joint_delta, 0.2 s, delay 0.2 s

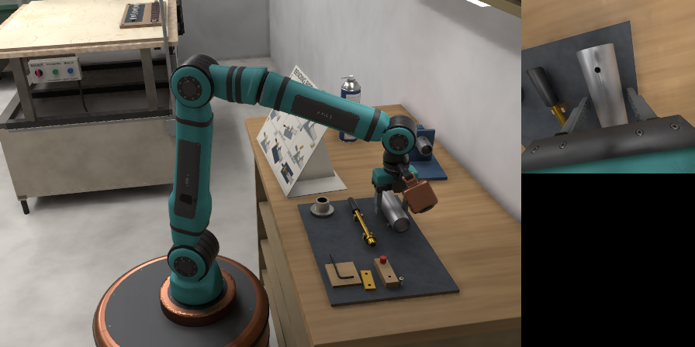R joints 24 2 104 0 74 68, 617 -244 35, 0 0 -100, 100 -3 0, 66. Base. Camera 94 -1432 863, 12 86 -49, 99 -15 -3

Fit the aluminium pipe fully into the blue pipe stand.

R500501501500499500460 B500500500
